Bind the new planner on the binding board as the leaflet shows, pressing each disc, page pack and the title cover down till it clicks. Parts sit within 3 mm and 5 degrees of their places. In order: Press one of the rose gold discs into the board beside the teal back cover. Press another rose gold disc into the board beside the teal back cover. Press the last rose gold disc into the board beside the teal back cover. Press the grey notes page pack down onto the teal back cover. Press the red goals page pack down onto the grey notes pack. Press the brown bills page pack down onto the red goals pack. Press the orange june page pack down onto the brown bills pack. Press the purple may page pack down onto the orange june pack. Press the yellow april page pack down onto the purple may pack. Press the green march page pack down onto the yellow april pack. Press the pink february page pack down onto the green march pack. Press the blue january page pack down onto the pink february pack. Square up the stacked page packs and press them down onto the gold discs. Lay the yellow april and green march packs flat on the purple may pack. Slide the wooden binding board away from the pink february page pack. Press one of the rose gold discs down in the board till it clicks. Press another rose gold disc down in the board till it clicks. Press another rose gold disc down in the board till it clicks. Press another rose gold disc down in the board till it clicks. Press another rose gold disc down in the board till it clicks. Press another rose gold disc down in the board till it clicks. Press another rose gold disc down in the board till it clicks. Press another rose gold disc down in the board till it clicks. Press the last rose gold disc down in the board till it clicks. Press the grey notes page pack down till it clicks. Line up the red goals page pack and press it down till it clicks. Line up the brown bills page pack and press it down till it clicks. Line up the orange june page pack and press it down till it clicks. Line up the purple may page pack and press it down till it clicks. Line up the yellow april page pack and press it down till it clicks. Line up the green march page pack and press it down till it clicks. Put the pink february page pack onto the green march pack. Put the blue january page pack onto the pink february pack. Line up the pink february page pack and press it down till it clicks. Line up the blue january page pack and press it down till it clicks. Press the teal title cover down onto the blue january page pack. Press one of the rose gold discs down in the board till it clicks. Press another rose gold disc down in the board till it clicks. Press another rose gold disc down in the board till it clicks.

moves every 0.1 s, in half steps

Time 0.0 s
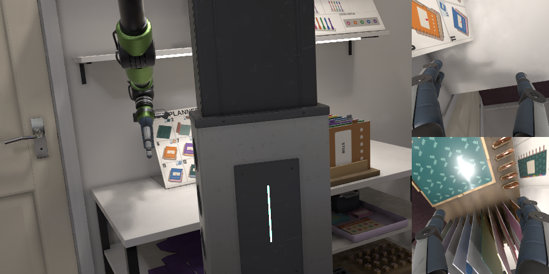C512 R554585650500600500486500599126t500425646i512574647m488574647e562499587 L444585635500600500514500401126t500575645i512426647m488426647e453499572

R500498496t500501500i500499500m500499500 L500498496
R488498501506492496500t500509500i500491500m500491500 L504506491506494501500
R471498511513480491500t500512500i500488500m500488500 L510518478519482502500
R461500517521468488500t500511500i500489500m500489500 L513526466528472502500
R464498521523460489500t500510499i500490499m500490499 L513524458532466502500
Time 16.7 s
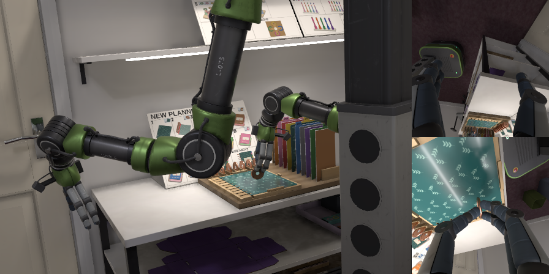C512 R537601606477596486523492403000t500492643i512508646m488508646e615555537 L414598523517598511444500583126t500575645i512426647m488426647e498553481

R487506428496456500500
R485514438496464500500
R484522458497478501500
R485524475
R492518490500496500500
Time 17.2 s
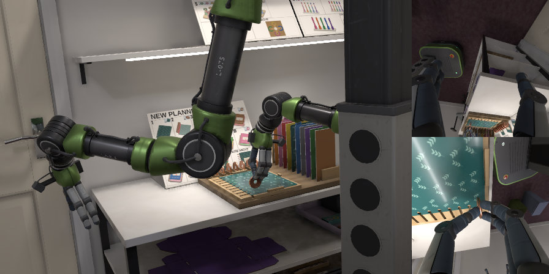C512 R534605596481596480542490410000t500492643i512508646m488508646e618555535 L414598523517598511444500583126t500575645i512426647m488426647e498553481

R496510494
R501502498
hold
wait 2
R481502493495498497500
R460504486491494496500
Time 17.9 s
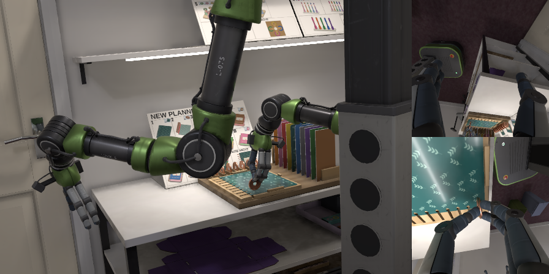C512 R533606595481596480543489410000t500492643i512508646m488508646e617555536 L414598523517598511444500583126t500575645i512426647m488426647e498553481

R451504482491494496500
R460506482t500524487i500475486
R475510486
R486514491
R495516496499500502500
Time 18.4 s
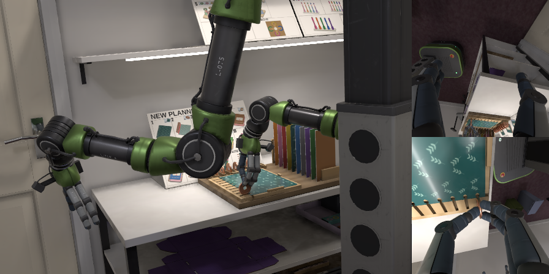C512 R525608592484595475545485412000t500492644i512508646m488507646e612556540 L414598523517598511444500583126t500575645i512426647m488426647e498553481

R500518500
R503518499
R503518499
R503516497
R504520495
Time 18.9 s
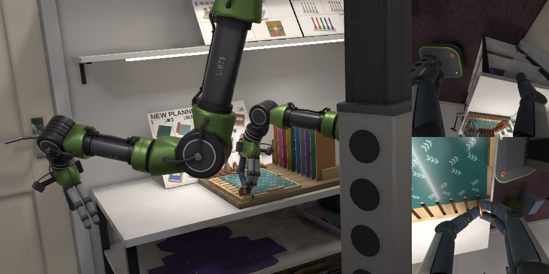C512 R524610592483595475545485412000t500492644i512508646m488508646e612556540 L414598522517598511444500583126t500575645i512426647m488426647e498553481

R504520495
Rt500526484i500477488m500477488
R503514497
R503506497499500497500
R502504496502500492500
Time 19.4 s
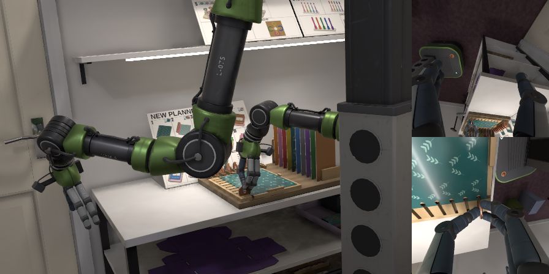C512 R524610592483595475545485412000t500493643i512508646m488508646e612556540 L414598523517598511444500583126t500575645i512426647m488426647e497553481

R501502498505500489500
R501502498505500489500
R501502498
hold
hold
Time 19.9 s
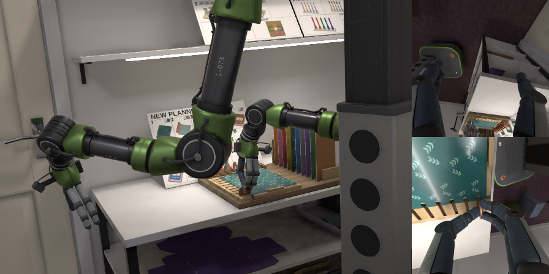C512 R524610592488597477544485412000t500493643i512508646m488508646e611556542 L414598523517598511444500583126t500575645i512426647m488426647e498553481

R503502499494500504500t500520489i500482491m500482491
R504502502489500506500t500507497i500494498m500494498
R503504503481500502500t500499500i500501500m500501500
R502504505476500495500t500498500i500502500m500502500
R502506505474500490500t500497500i500503500m500502500
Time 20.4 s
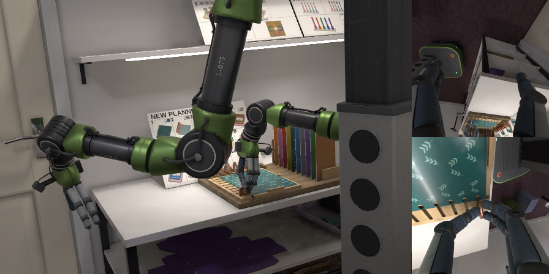C512 R524610592487594468545477413002t500491643i512511647m488511647e609556543 L414598523517598511444500583126t500575645i512426647m488426647e498553481

R506504507474500490500
R514502509482500492500t500498500
R525498512t500501500m500500499
R536492512t500501500
R543486516502500501500
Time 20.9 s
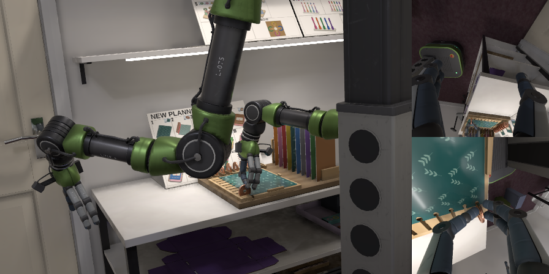C512 R527611594492590457543464417006t500490643i512512647m488513646e605556546 L414598523517598511444500583126t500575645i512426647m488426647e498553481

R539474516504500502500
R532466517504504502500t500498500i500502499m500502500
R525462527503512499500t500497501
R523466541503522499500t500496502i500502500
R518476557505532498500
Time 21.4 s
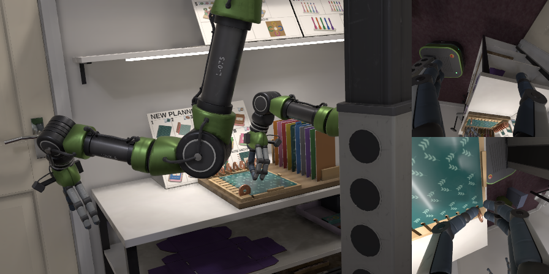C512 R534604599489591459538466414009t500487644i512514646m488514646e607556545 L414598523517598511444500583126t500575645i512426647m488426647e498553481

R514486566508540497500t500498501
R511494571508544497500
R509498572508546497500t500499500
R509498572508546497500
R509498572508546497500
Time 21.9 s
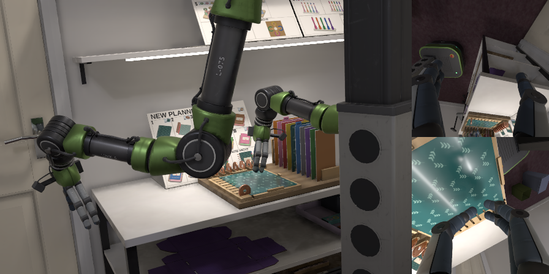C512 R536603614479593469509470405012t500485645i512515647m488514646e604556548 L414598523517598511444500583126t500575645i512426647m488426647e498553481

R509498572508546497500
R509498572509546495500
R509498572509546495500
R509498570509546495500
R509498570508546497500
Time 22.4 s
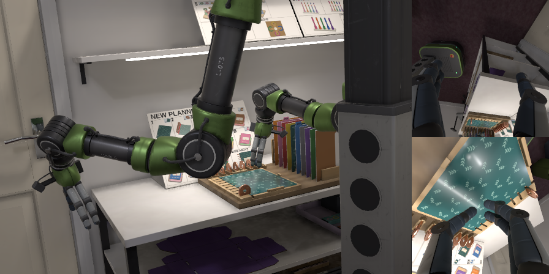C512 R538603630474595483475476406012t500485645i512515647m488514646e599555555 L414598523517598511444500583126t500575645i512426647m488426647e498553481

R508498570508546497500
R507496571510546498500
R507496571510546498500
R509498572508546497500
R509498572508546497500
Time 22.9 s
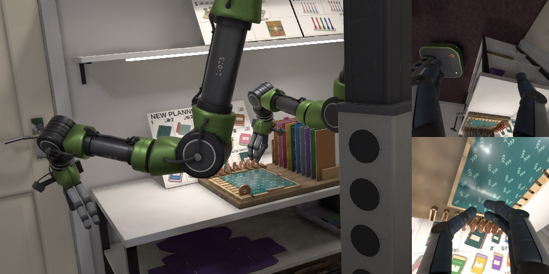C512 R539602646472596498444482419012t500485645i512515647m488514646e594553562 L414598523517598511444500583126t500575645i512426647m488426647e498553481

R509498572509546495500
R508498570509546495500
R508496570509546495500
R508498570508546497500
R507502567508542497500
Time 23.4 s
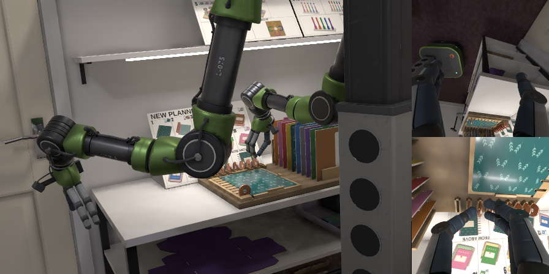C512 R540602662477596513420488442012t500485645i512515647m488514646e588549573 L414598523517598511444500583126t500575645i512426647m488426647e498553481

R506512558507538499500
R504528539505526498500
R503542521503516499500
R501540507
R502530501
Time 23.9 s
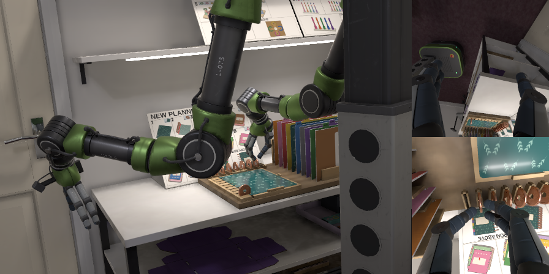C512 R541608671481596519410490458012t500485645i512515647m488514646e584545580 L414598523517598511444500583126t500575645i512426647m488426647e498553481

R503516499
hold
hold
hold
Rt500504500i500496500m500497500
Ri500495500m500496500
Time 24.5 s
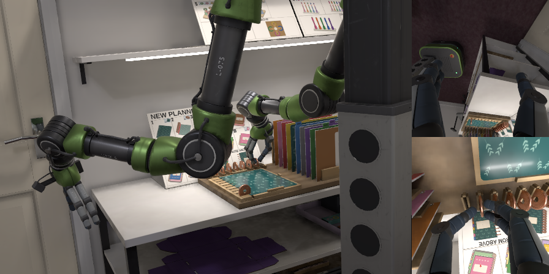C512 R541611671481596520410490458011t500486645i512514647m488514646e583545580 L414598523517598511444500583126t500575645i512426647m488426647e498553481

Rt500504501i500495500
Rt500504500i500495499m500496500
Rt500505500i500494500m500496501
Rt500501500i500499500
Rt500507497i500495498m500496498
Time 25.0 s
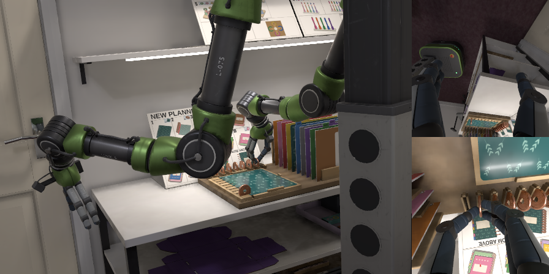C512 R541610671481596520410490458002t500490646i512509648m488509647e583545580 L414598523517598511444500583126t500575645i512426647m488426647e498553481

Rt500518490i500486493m500488493
Rt500527482i500478488m500480488
Rt500528482i500476487m500478488
R503496499
R503484499i500476487
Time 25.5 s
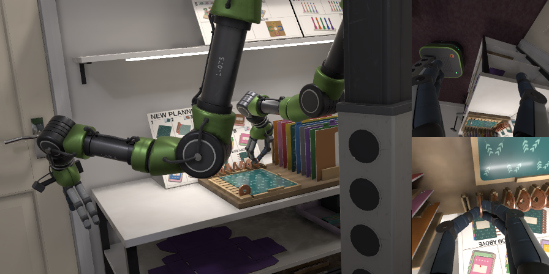C512 R541611671481596520410490457000t500493644i512509646m488509646e583545580 L414598523517598511444500583126t500575645i512426647m488426647e498553481

R503470499
R502454492500494500500
R500450480500488500500
R498460462500476500500
R495478445500464500500
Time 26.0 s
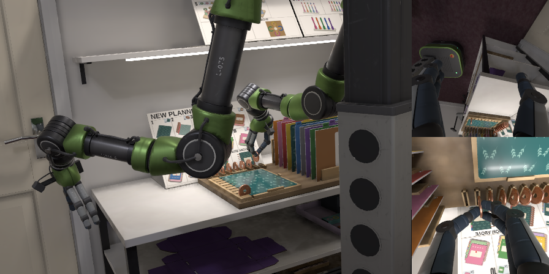C512 R541603668479596518413491452000t500493644i512509646m488509646e585547577 L414598523517598511444500583126t500575645i512426647m488426647e498553481

R495492434500456500500
R493496429500452500500
R494498427500452500500
R494498427500452500500
R496500428499452502500
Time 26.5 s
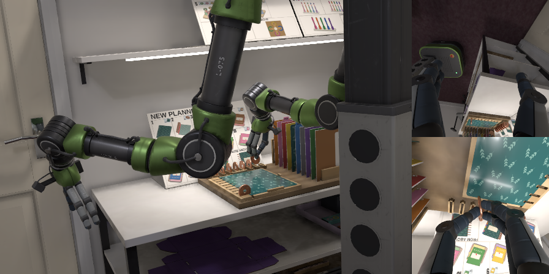C512 R539602653475596511434491426000t500493644i512509646m488509646e592552564 L414598523517598511444500583126t500575645i512426647m488426647e498553481

R493500429499452502500
R493500429499452502500
R493498429500452500500t500526484i500476486
R494498427500452500500
R493498429500450500500
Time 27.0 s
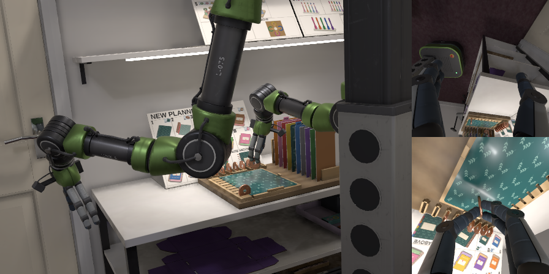C512 R537601638473596501464491407000t500493644i512508646m488509646e600555553 L414598523517598511444500583126t500575645i512426647m488426647e498553481

R493500429499452502500m500477488
R495500429499452502500
R493500429499452502500
R493498429500452500500
R493498429500452500500
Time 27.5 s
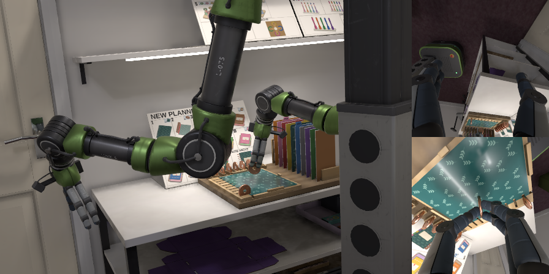C512 R535601622474596491499491400000t500493644i512508646m488509646e606556545 L414598523517598511444500583126t500575645i512426647m488426647e498553481

R493498429500452500500
R494498427497452501500
R493500429497452501500
R491506434497458501500
R488514446499464502500
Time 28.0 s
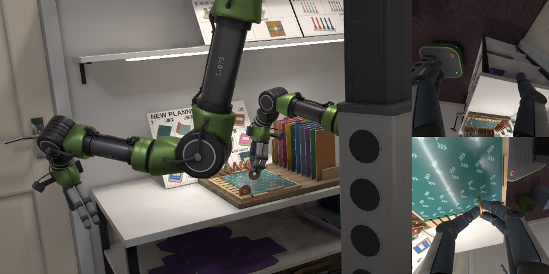C512 R533602607479596482534490406000t500493644i512508646m488509646e612556540 L414598523517598511444500583126t500575645i512426647m488426647e498553481

R487522461499478502500t500525485m500477487
R487526476
R492518490500496500500
hold
hold
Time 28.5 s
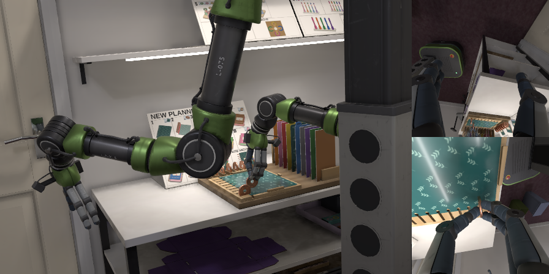C512 R531606602481596480543490410000t500493644i512508646m488508646e613556539 L414598523517598511444500583126t500575645i512426647m488426647e498553481

hold
R478500490501502503500
R456502482503502503500
R447504476
R456506480
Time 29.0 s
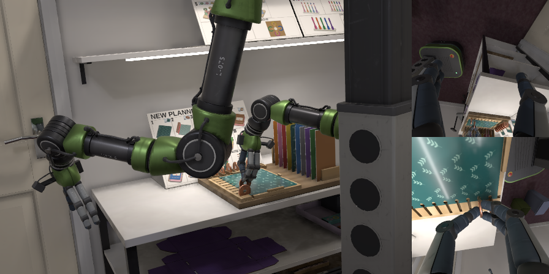C512 R524606599480596481543491410000t500493644i512508646m488508646e612556541 L414598523517598511444500583126t500575645i512426647m488426647e498553481

R474510486
R486514491
R495518496 L503498499
R501518498
R503520499
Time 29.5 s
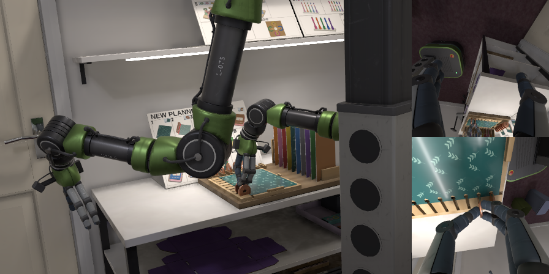C512 R521610597480596481543491410000t500493644i512508646m488508646e610556542 L414598522517598511444500583126t500575645i512426647m488426647e498553481

R503518499
R503516499
R503518497
R503518497
Rt500527483i500477488m500479489
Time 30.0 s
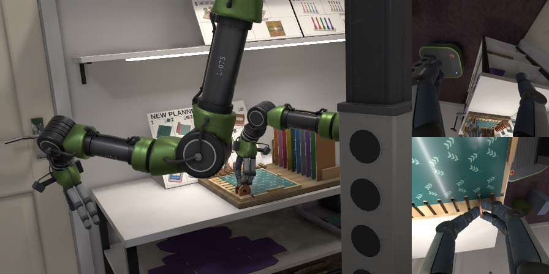C512 R521611598479596481543492410000t500493644i512508646m488508645e610556542 L414598522517598511444500583126t500575645i512426647m488426647e498553481

R503512497
R503506499501500498500
R501502498503500493500
R499500497506500487500
hold
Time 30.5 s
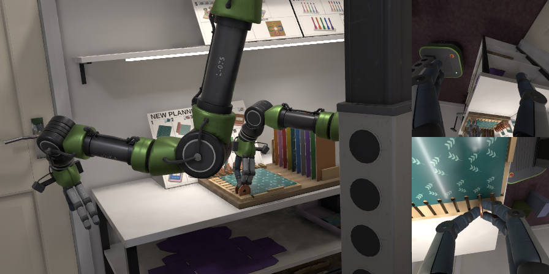C512 R521610598484597483542491410000t500493644i512509646m488509646e609556543 L414598523517598511444500583126t500575645i512426647m488426647e497553481

R501500498
hold
hold
R504500502496500505500t500514493i500488495m500488495
R505500503488500508500t500501500i500499500m500499500
R505502504475502502500t500499500i500501500m500501500
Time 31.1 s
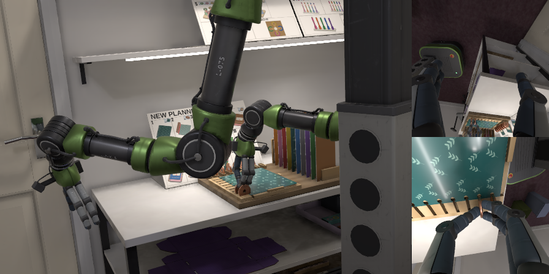C512 R521610598483597481543490410000t500492644i512510647m488510646e609556543 L414598523517598511444500583126t500575645i512426647m488426647e498553481

R502504505468502492500t500497500i500503500m500502500
R501506507465500486500t500497499m500502499
R506506507467500485500i500502500
R516502509475500488500t500499500i500502500m500501500
R525498512
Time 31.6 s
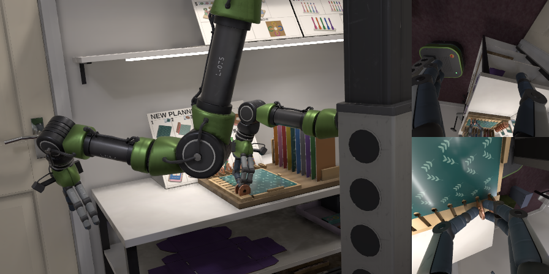C512 R522611599490591459540466415007t500489644i512513646m488513646e600555550 L414598523517598511444500583126t500575645i512426647m488426647e498553481

R535492514496500498500
R542486515504500502500
R539476516
R532466517504502502500t500498500m500499500
R523462526504510500500t500497501m500500501
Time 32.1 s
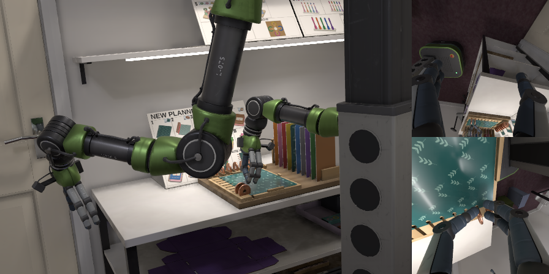C512 R529608602490591459540466415007t500489644i512513646m488513646e603556549 L414598522517598511444500583126t500575645i512426647m488426647e498553481

R521464536504520500500t500497501i500501500
R517476550505532498500m500501500
R511486558505540498500t500498501
R508494563508544497500
R506496564508544497500
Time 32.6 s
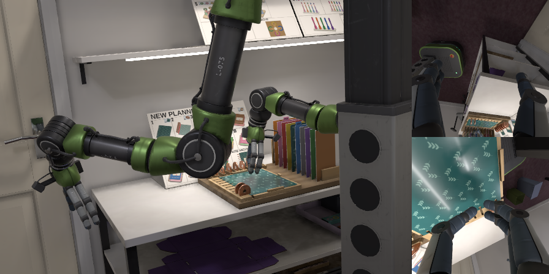C512 R532603612482592465519469407012t500485645i512514646m488514646e602555550 L414598523517598511444500583126t500575645i512426647m488426647e498553481

R506498564509544495500
R506498564508546497500
R506498562508546497500
R506496562508546497500
R505498562509544495500
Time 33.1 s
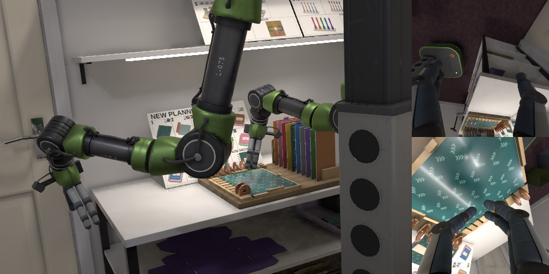C512 R533603626475594478486474404012t500485646i512514646m488514646e598555555 L414598523517598511444500583126t500575645i512426647m488426647e498553481

R504496563509544495500
R504498563508546497500
R506496564508546497500
R506498562508546497500
R505496562510544498500
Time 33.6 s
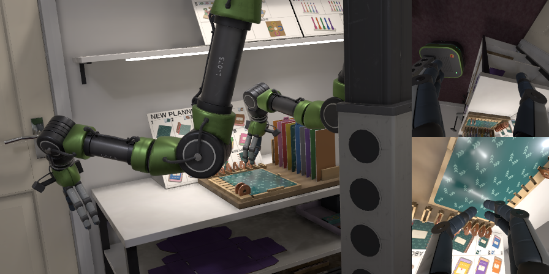C512 R533602641472596492455480413012t500485646i512514646m488514646e594553562 L414598523517598511444500583126t500575645i512426647m488426647e498553481

R505498562510546498500
R505498562508546497500
R504498563508546497500
R504498563509544495500
R504496563509544495500
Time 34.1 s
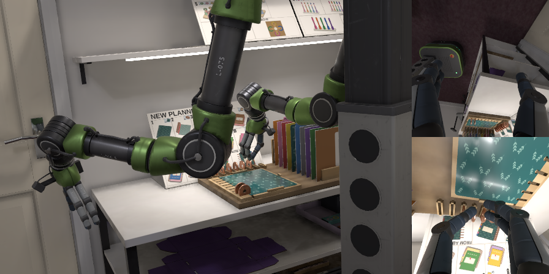C512 R534602655474596507428486432012t500485646i512514646m488514646e588550570 L414598523517598511444500583126t500575645i512426647m488426647e498553481

R505498562508544497500
R504502559508542497500
R503512550505538498500
R502528534505526498500
R501542518503514499500
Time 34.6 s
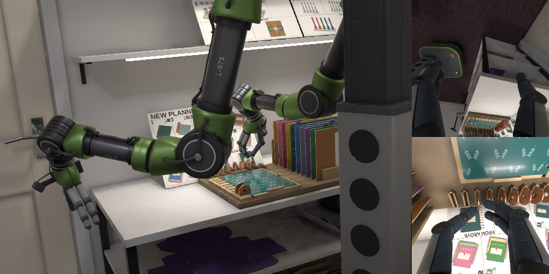C512 R534604667480596519411490455012t500485646i512514646m488514646e581545579 L414598523517598511444500583126t500575645i512426647m488426647e498553481

R502542505
R502530501
hold
hold
hold
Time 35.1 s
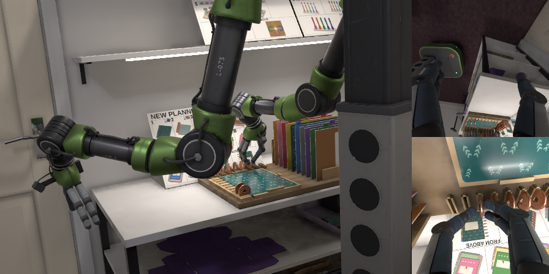C512 R534610668481596520410491457012t500485646i512514646m488514646e581544580 L414598523517598511444500583126t500575645i512426647m488426647e498553481

hold
Rt500505500i500495500m500496500
hold
Rt500505500i500495500m500495500
Rt500505500i500495500m500495500
Rt500503500i500499500m500495500
Rt500502499i500499499m500499499
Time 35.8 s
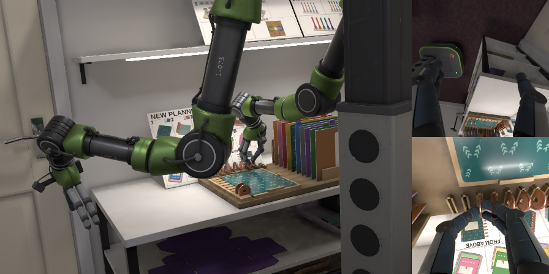C512 R534610668481596520410491457002t500490646i512510647m488509647e581544580 L414598523517598511444500583126t500575645i512426647m488426647e498553481

Rt500513494i500490496m500492496
Rt500523486i500481491m500483491
Rt500529481i500476487m500477488
Rm500477488
R503492499i500476487
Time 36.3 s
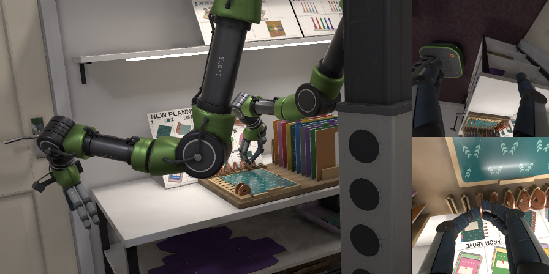C512 R534610668481596520410491457000t500493644i512509646m488509646e581544580 L414598523517598511444500583126t500575645i512426647m488426647e498553481

R503478499t500526483
R502462496500498500500
R501450489500492500500
R500454476500482500500
R501468459500470500500
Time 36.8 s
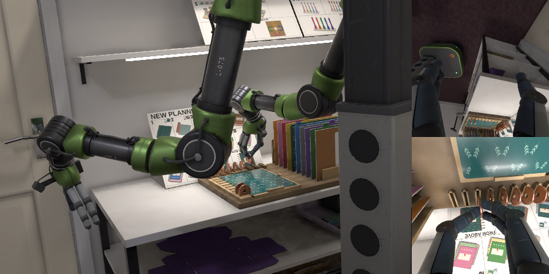C512 R534603666480596519412491453000t500493644i512509646m488509646e582546578 L414598523517598511444500583126t500575645i512426647m488426647e498553481

R501486445500460500500
R499496440500454500500
R498498437499452502500
R498500437499452502500
R498500437499452502500
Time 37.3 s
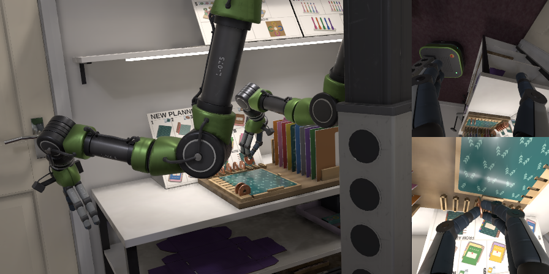C512 R534602654475596511431491428000t500493644i512509646m488509646e589551567 L414598523517598511444500583126t500575645i512426647m488426647e498553481

R498500437500452500500t500526484m500476487
R498498437500452500500
R498498437500452500500
R498498437499452502500
R498500437499452502500
